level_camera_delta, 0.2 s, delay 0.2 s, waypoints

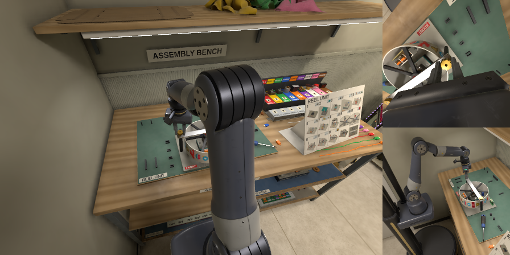R -51 521 506, 0 100 0, -99 0 11, 26. Base. Camera 688, 0 70 72, 100 0 0

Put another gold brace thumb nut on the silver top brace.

R500505500500500500490 B500500500
